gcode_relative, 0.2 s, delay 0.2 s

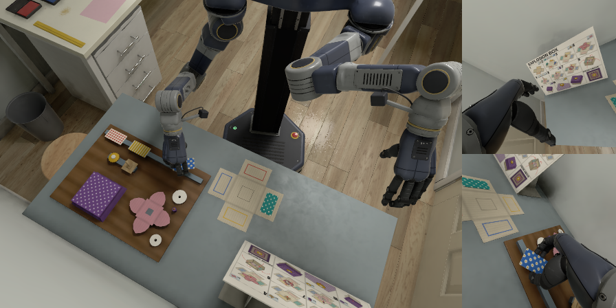R 456 -306 66, 2 0 -100, 97 23 2, 39, tips 15 20 124, 24 73 125, 6 74 125, -10 41 61, -22 40 55. L 556 233 381, 0 0 -100, -100 0 0, 96, tips 15 12 123, 21 -106 124, 4 -106 125, -13 -107 122, -28 -104 102. Base. Camera 854 -92 1020, -43 -5 -90, -14 99 1

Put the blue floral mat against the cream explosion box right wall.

T1 G91 G1 X3.8 Y19.0 Z-0.7 A-0.1 B0.1 C8.0 S24.0
